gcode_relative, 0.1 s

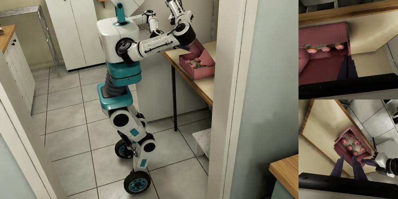R 456 -93 1136, 46 13 -88, -62 75 -21, 30. L 508 66 987, 86 1 -52, -2 100 -1, 2. Base. Camera -148 -1436 1679, 19 81 -56, 95 -28 -9

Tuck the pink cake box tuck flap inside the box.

T1 G91 G1 X9.3 Y10.0 Z4.8 A-2.5 B1.9 C5.1 S60.0
T2 G91 G1 X0.0 Y0.0 Z0.0 A0.0 B0.0 C0.0 S0.0
